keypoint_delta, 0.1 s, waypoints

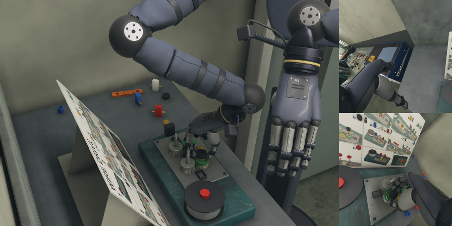R 89 765 797, 1 100 0, -94 1 35, 24, tips 15 27 125, 24 66 126, 6 65 125, -10 40 66, -21 39 60. L 194 500 539, 0 100 0, 26 0 97, 96, tips 15 12 123, 21 -106 124, 4 -106 125, -13 -107 122, -28 -104 102. Camera 1739, 0 62 78, 100 0 0

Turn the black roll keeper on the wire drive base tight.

R501499500494501505501501495t500501500i500495500m500499500r500500500l500500500 L499500500500500501502500500
